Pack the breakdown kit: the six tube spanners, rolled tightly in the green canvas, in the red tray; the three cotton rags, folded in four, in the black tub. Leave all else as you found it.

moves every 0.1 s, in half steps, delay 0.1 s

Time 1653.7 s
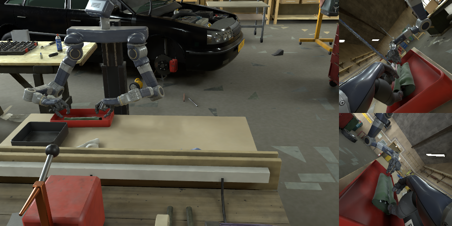C525 R339721705552583479584446495036t515521625i523572626m506572625r490541566l478539559e302710785 L397721705446583486584554495036t515479624i524428625m506427625r490460566l479461559e478716773

R485488502507496498500 L517490502507504501500
R483486504506496500500 L517490502507504501500
R485488505506496500500 L516490501507504498500
R489488503506496500500 L513490501506504500500
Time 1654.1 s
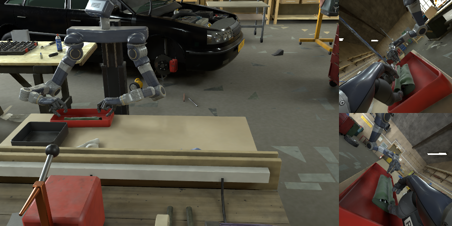C525 R336718705553584485584446495036t515521625i523572626m506572625r490541566l478539559e298708782 L401719705445583492584555495036t515479624i524428625m506427625r490460566l479461559e481714770

R492492503506496500500 L510492501504504501500
R493496502 L507494501503502500500
hold
R500498503
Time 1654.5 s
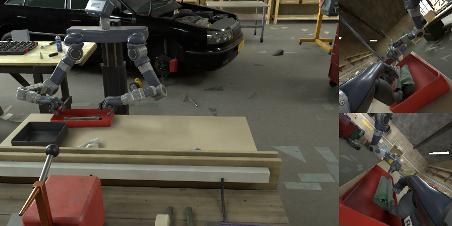C525 R334717705554584489584446495036t515521625i523572626m506572625r490541566l478539559e297706781 L402718705445584496584555495036t515479624i524428625m506427625r490460566l479461559e482713769

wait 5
R501498501
hold
hold
R504500498501498499500t500497500i500503500m500503500 L499502499501502501500t500503500i500497500m500497500
R507502495503498497500 L494504495503502503500
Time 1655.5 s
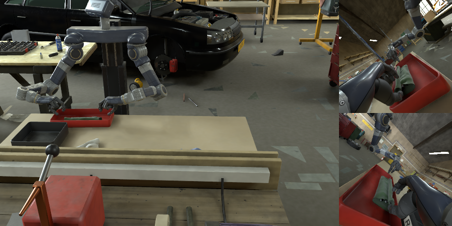C525 R334717705554584489584446495037t515521625i523572626m506573625r490541566l478539559e297706780 L402718705445584496584555495036t515479624i524428625m506427625r490460566l479461559e482713768

R509504490504498496500t500498500 L487504491502502504500
R511506488503498494500 L485504489503502506500
R512506490503498494500 L485504489503502506500
R512506490503498494500 L485506486503502506500
